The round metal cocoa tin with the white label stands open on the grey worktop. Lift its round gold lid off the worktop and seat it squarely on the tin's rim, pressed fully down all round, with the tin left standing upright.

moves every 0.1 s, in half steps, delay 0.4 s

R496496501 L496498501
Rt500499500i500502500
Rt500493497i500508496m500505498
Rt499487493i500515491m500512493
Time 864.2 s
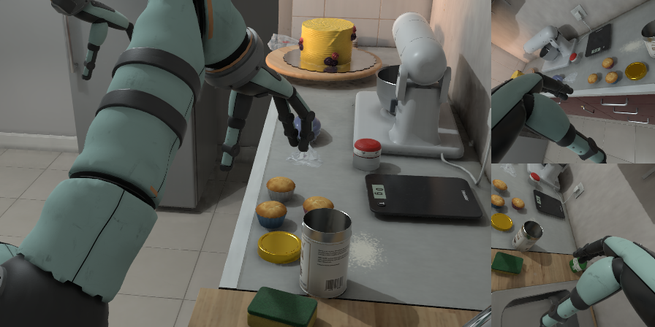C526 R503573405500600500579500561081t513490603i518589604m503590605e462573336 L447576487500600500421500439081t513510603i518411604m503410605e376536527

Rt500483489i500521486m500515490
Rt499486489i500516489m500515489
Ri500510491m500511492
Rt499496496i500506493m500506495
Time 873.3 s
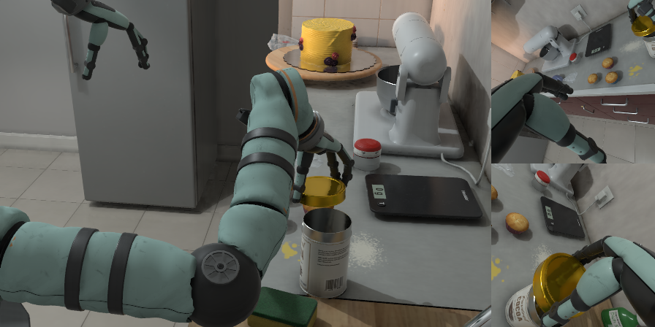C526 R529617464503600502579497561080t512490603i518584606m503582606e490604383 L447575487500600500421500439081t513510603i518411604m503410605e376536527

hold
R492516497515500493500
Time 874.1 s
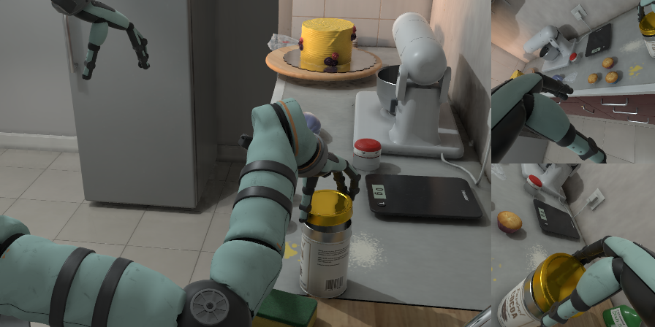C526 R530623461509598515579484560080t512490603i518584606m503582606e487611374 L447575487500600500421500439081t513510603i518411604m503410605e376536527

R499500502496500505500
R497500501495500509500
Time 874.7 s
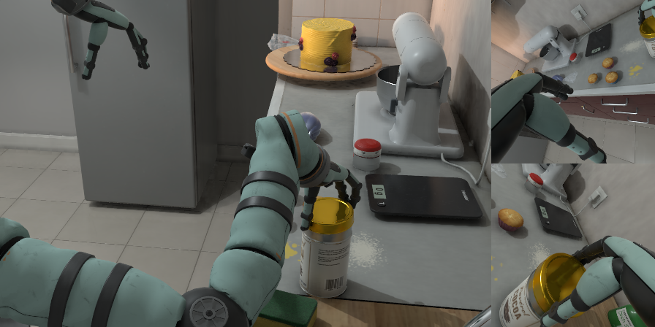C526 R531626462505599513579488560080t512490603i518584606m503582606e487611376 L447575487500600500421500439081t513510603i518411604m503410605e376536527

hold
hold
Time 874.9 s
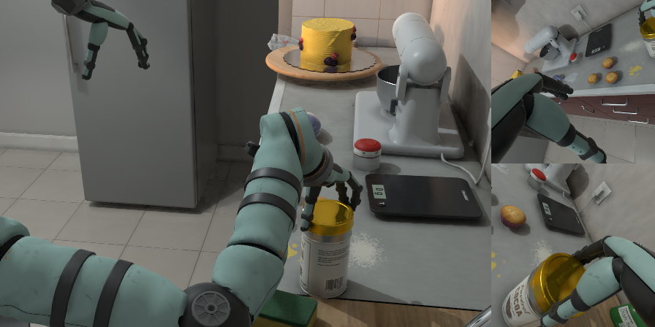C526 R531627462502600510579493560080t512490603i518584606m503582606e488611378 L447575487500600500421500439081t513510603i518411604m503410605e376536527

hold
R498502499
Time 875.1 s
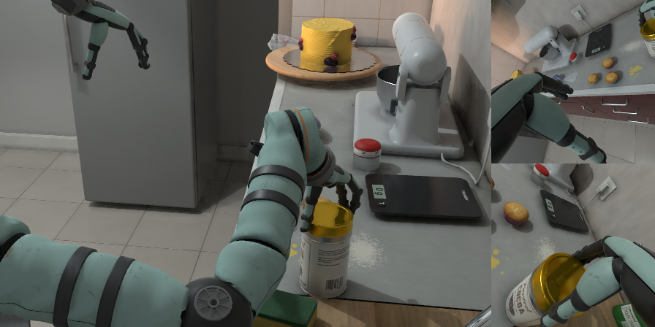C526 R531627462500600508580496560080t512490603i518584606m503582606e488610379 L447575487500600500421500439081t513510603i518411604m503410605e376536527

R497508501
R496512501t504540502i498480502m502490500
R496512499
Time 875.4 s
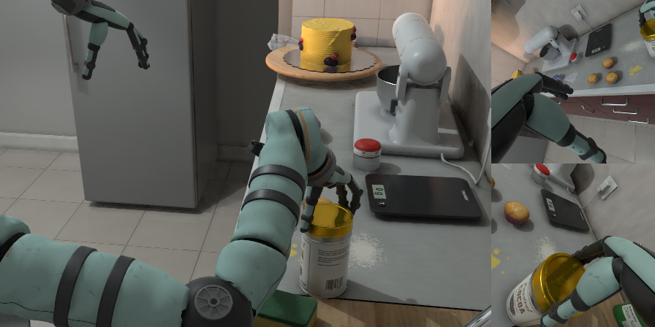C526 R531627462500600508580495560080t512490603i518584606m503582606e488610379 L447575487500600500421500439081t513510603i518411604m503410605e376536527

R498516499
R497520501
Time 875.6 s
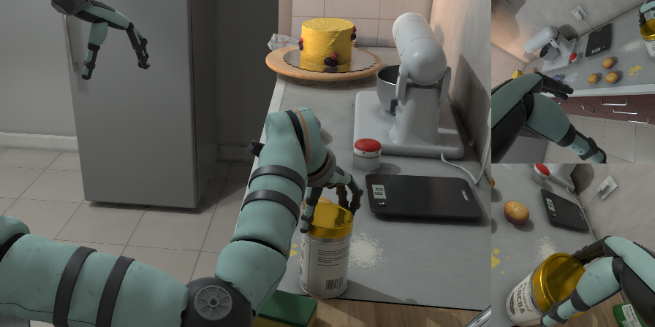C526 R531628462500600508580495560080t512490603i518584606m503582606e488611379 L447575487500600500421500439081t513510603i518411604m503410605e376536527

hold
R497516501t501539502i500476502m500489500
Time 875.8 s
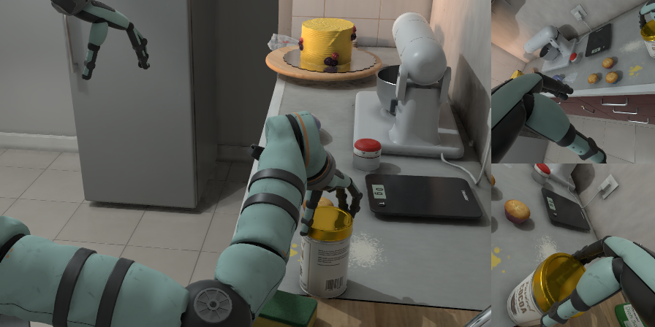C526 R531629462500600508580495560080t513490603i518584606m503582606e488611378 L447575487500600500421500439081t513510603i518411604m503410605e376536527

R497506501
R498494499
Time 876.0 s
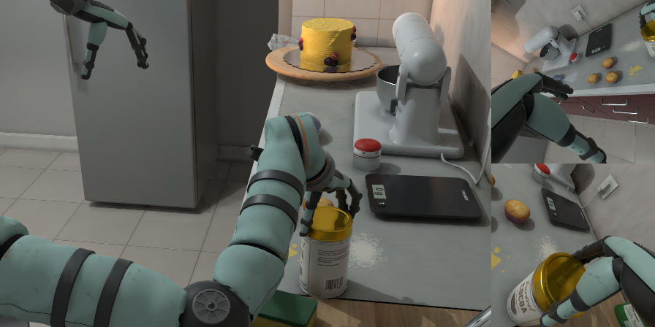C526 R531630462500600509580495560081t513490603i517584606m503582606e488612378 L446575487500600500421500439081t513510603i518411604m503410605e376536527

R498488499
R496486501
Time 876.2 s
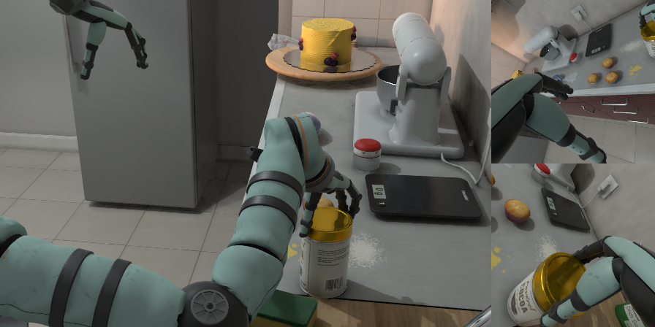C526 R531630462500600509580495560081t513490603i517584606m503582606e488612379 L446575487500600500421500439081t513510603i518411604m503410605e376536527

R494486500
hold
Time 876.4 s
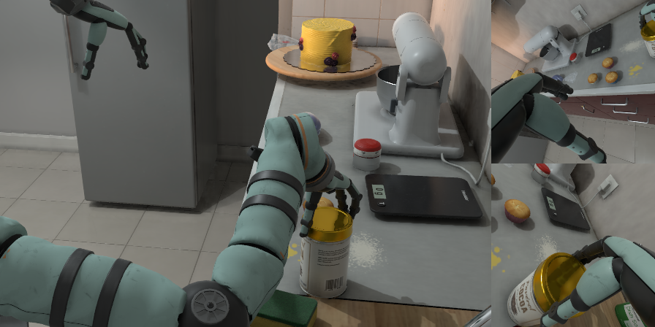C526 R531629462500600508580495560080t513490603i518583606m503582606e488611379 L447576487500600500421500439081t513510603i518411604m503410605e376536527

hold
hold
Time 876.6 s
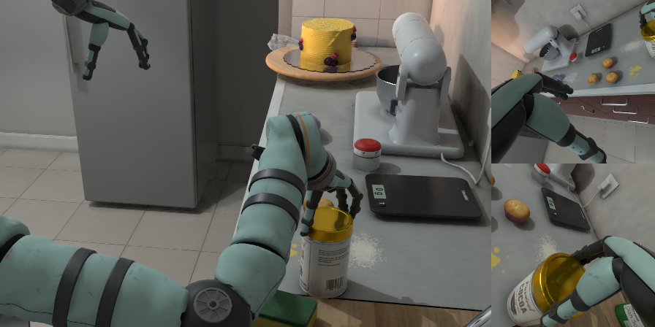C526 R531629462499600508580496560080t512490603i519583606m503582606e488611379 L447576487500600500421500439081t513510603i518411604m503410605e376536527

hold
R498500499e499510508
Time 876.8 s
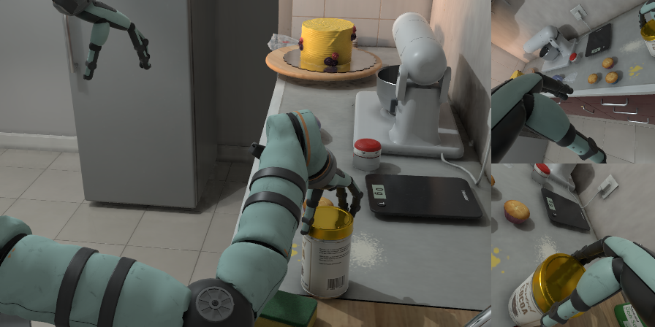C526 R531628462500600508580496560080t512490603i519583606m503582606e488611378 L447575487500600500421500439081t513510603i518411604m503410605e376536527

R498504499t502530503i498483502m501492499
Rt500510502i499495501m500497500
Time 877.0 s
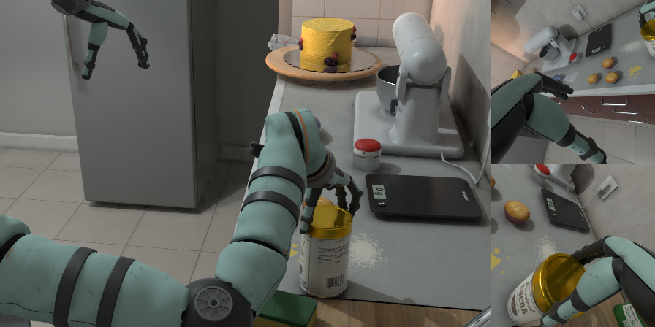C526 R531628462500600508580495560080t512490603i519583606m503582606e488611378 L447575487500600500421500439081t513510603i518411604m503410605e376536527

R496498501t500499500i500501500m500501500
Ri501502500m500502500
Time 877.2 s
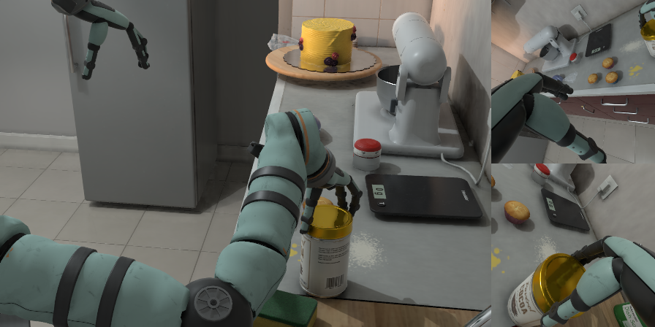C526 R531629462500600508580496560080t512490603i519583606m503582606e488611379 L447575487500600500421500439081t513510603i518411604m503410605e376536527

Rt501500500i501503499m500503500
Rt501500500i500503499m500503500
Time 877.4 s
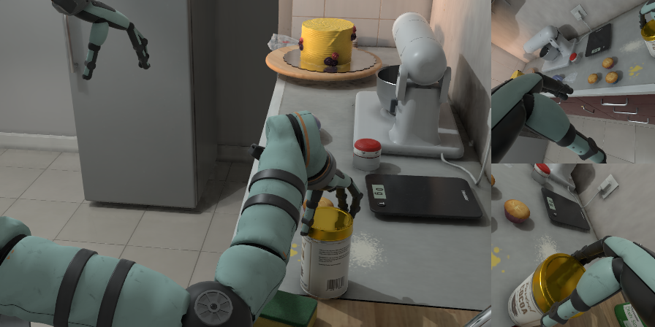C526 R531629462500600508580495560080t512489603i518583606m503582606e488612379 L447575487500600500421500439081t513510603i518411604m503410605e376536527

Rt501497499i500508497m500508499
Rt499492495i500515493m500513495
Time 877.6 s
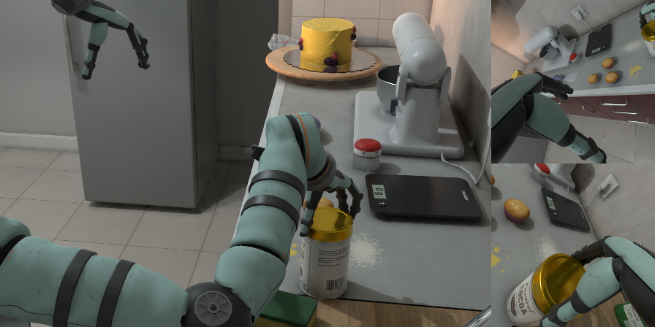C526 R531629462500600508580495560081t512486602i518584606m503582606e488612379 L447575487500600500421500439081t513510603i518411604m503410605e376536527

Rt500492495i499514493m501513494
Ri499509494
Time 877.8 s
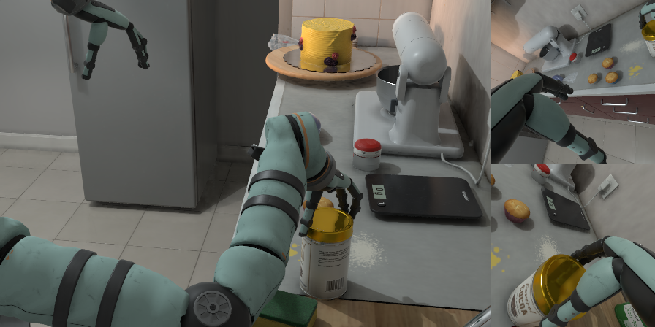C526 R531629462500600508580495560081t512486602i519584606m503584606e488612379 L447575487500600500421500439081t513510603i518411604m503410605e376536527

Rt499500499
hold
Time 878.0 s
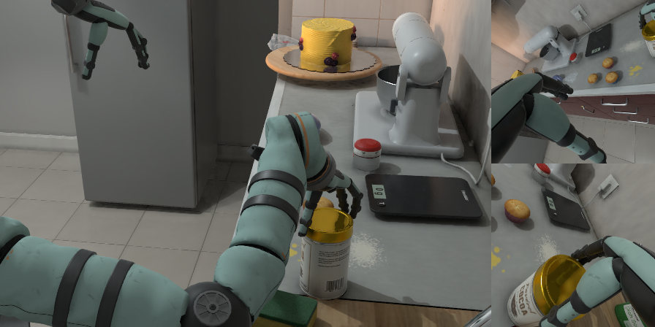C526 R531629462500600508580495560081t512485601i519587605m503589605e488612379 L447575487500600500421500439081t513510603i518411604m503410605e376536527

Rt501500500i500502499
Rt502500500
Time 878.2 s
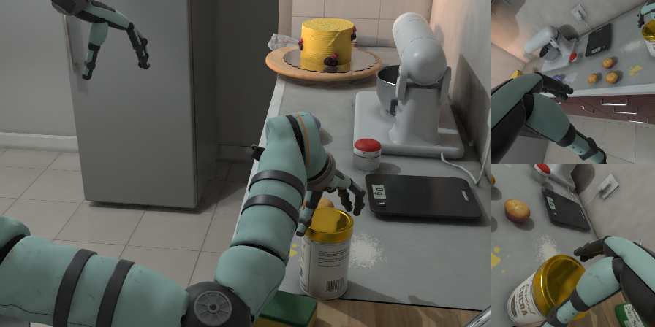C526 R531629462500600508580495560081t512478598i518595602m503597601e488612379 L447575487500600500421500439081t513510603i518411604m503410605e376536527

R496492501
R496478501
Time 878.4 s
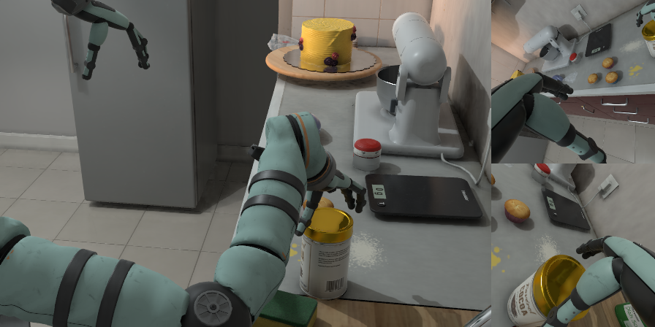C526 R531629462500600508580495560081t511479598i518597599m503599600e488612379 L447575487500600500421500439081t513510603i518411604m503410605e376536527

R496460499
R495444496
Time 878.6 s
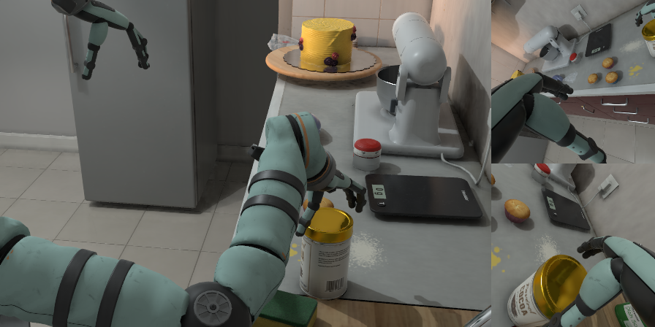C526 R531629462500600508580495560081t512479598i518599598m504600600e488612379 L447575487500600500421500439081t513510603i518411604m503410605e376536527

R493432491
R487430478
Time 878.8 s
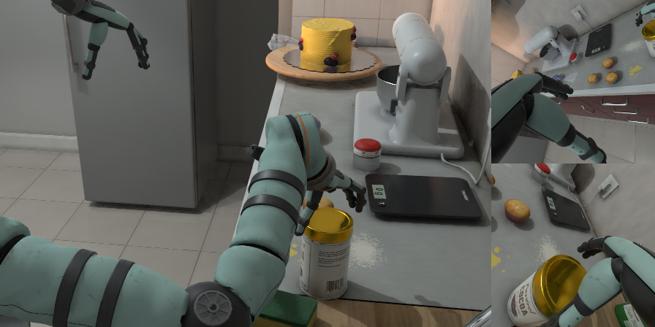C526 R531628462500600508580496560081t513479598i518599599m504600600e488611379 L447575487500600500421500439081t513510603i518411604m503410605e376536527

R481436465
R478446460
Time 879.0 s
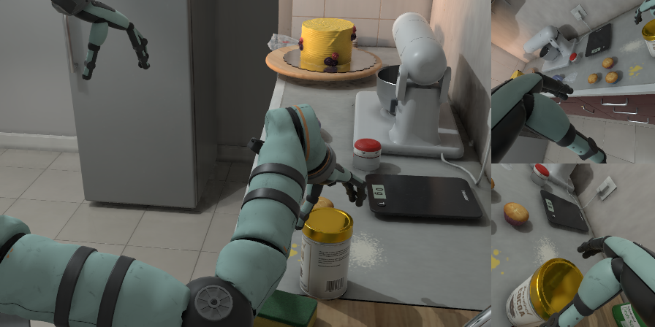C526 R531624462500600508580495560081t513479598i518599599m504600600e489608379 L447575487500600500421500439081t513510603i518411604m503410605e376536527

R479454463
R482462468
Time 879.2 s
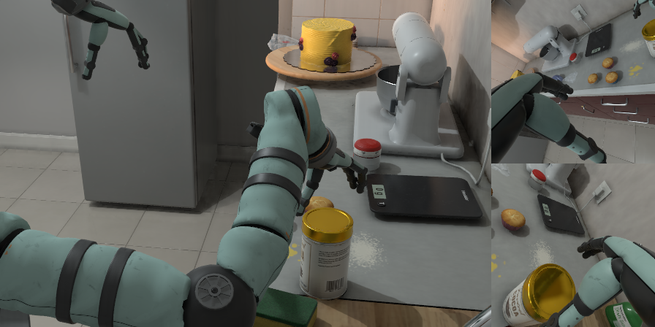C526 R530616460500600508580495560081t513479598i518599599m504600600e489604378 L447575487500600500421500439081t513510603i518411604m503410605e376536527

R485472476
R490482488
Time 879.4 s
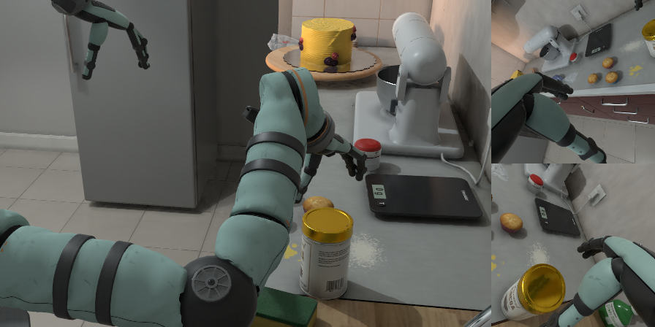C526 R528610456500600508580495560081t513479598i518599599m504600600e489600374 L447575487500600500421500439081t513510603i518411604m503410605e376536527

hold
hold
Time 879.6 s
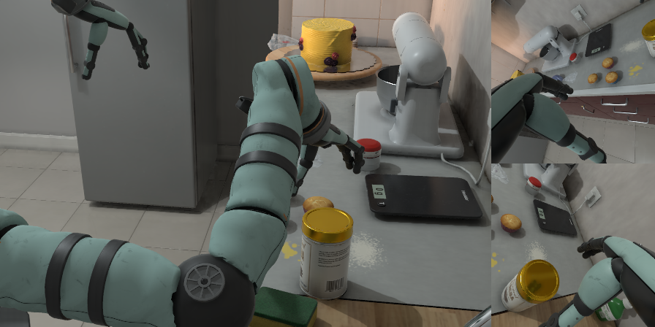C526 R526606452500600508580495560081t513479598i518599599m504600600e488597371 L447575487500600500421500439081t513510603i518411604m503410605e376536527

hold
hold
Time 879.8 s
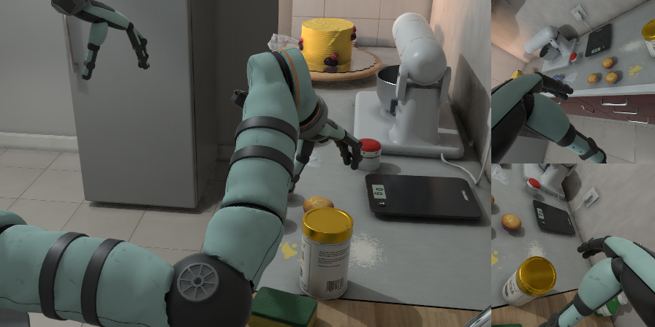C526 R525603450500600508580495560081t513479598i518599599m504600600e488596369 L447575487500600500421500439081t513510603i518411604m503410605e376536527

hold
hold
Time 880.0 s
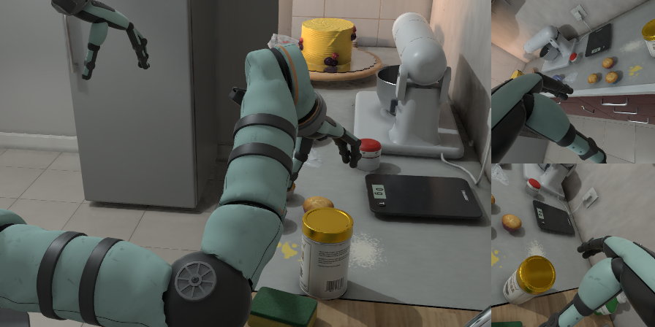C526 R525603450500600508580495560081t513479598i518599599m504600600e488596369 L447575487500600500421500439081t513510603i518411604m503410605e376536527

hold
hold
hold
R498496499
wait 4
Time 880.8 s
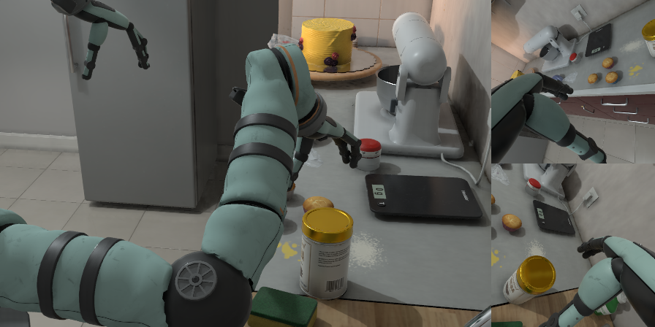C526 R525603450500600508580495560081t513479598i518599599m504600600e488596369 L447575487500600500421500439081t513510603i518411604m503410605e376536527

hold
hold
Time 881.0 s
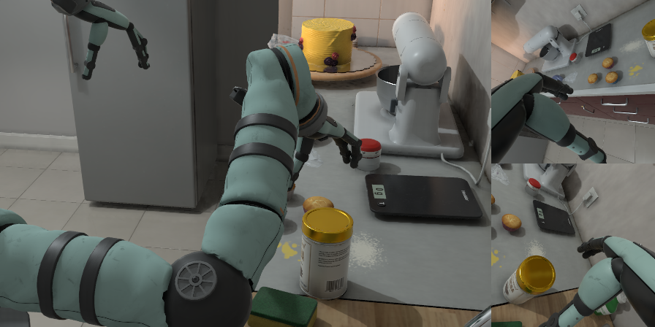C526 R525603449500600508580495560081t513479598i518599599m504600600e488596369 L447575487500600500421500439081t513510603i518411604m503410605e376536527

hold
hold
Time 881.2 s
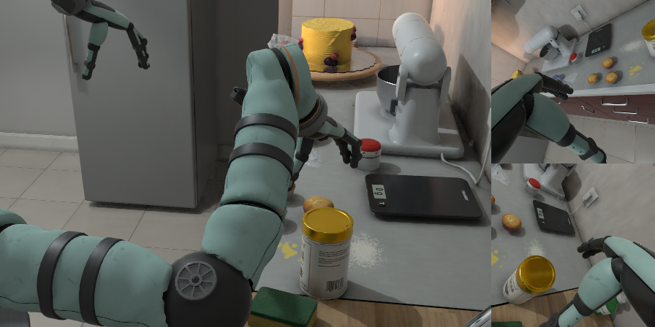C526 R525603449500600508580495560081t513479598i518599599m504600600e488596369 L447575487500600500421500439081t513510603i518411604m503410605e376536527

done
